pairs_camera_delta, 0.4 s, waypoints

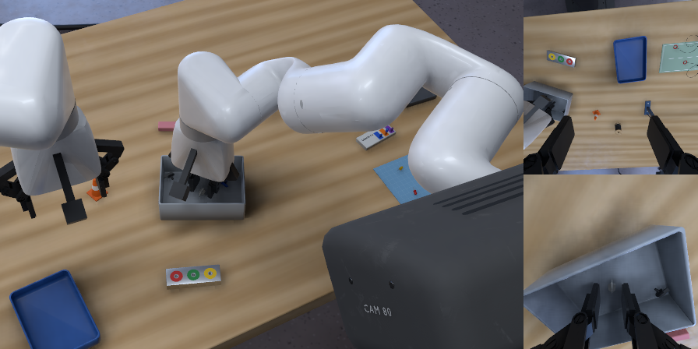R -103 11 1247, -6 61 79, -93 -32 18, 28. L -266 27 950, -7 62 79, -91 28 -29, 89. Camera 1036, 7 -62 -79

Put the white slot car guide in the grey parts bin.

R: position x=+4 y=-50 z=-63 rotation rx=-0.2 ry=-0.4 rz=+0.3 grip=+50 | L: position x=+0 y=+0 z=+0
